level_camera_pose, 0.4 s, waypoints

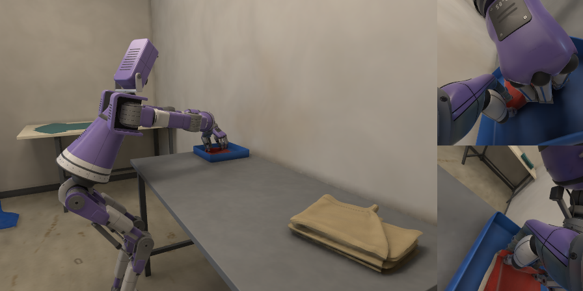R -72 443 1833, 22 97 -2, -30 9 95, 0, tips 15 35 125, 21 50 126, 2 49 126, -13 49 123. L 18 442 1880, 22 97 6, -60 9 79, 0, tips 17 -41 123, 22 -56 125, 4 -54 125, -13 -49 122. Base. Camera 1273, 0 22 98, 100 1 0
R482611708522597498470509595000t500500500i500500500m500500500r500500500 L505611720522597506440509579000t500500500i500500500m500500500r500500500 B500500500

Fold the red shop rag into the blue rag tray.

R481611711522597498471509595000t504532487i497481491m503489494r500498499 L503611722522597506440508579000t501476489i498516493m500507497r500499500
